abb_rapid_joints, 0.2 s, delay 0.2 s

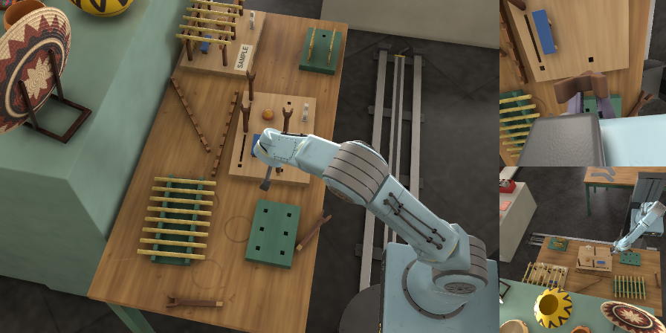R joints -1 41 -33 105 -16 32 60, 527 -275 138, 0 -45 -89, -100 -8 4, 15. Torso joints 507. Base. Camera 453 476 1294, 10 -52 -85, -98 -19 0
MoveAbsJ [-0.9,41.1,-32.8,105.2,-15.6,32.1,59.8], vmax, fine, tool0;
g_MoveTo 14.7;
Set_torso [507.0];
Set_base [0.0,0.0,0.0];

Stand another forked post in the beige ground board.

MoveAbsJ [-7.1,45.1,-41.6,109.3,-16.1,21.3,69.6], vmax, fine, tool0;
g_MoveTo 0.0;
Set_base [0.0,-0.1,0.0];
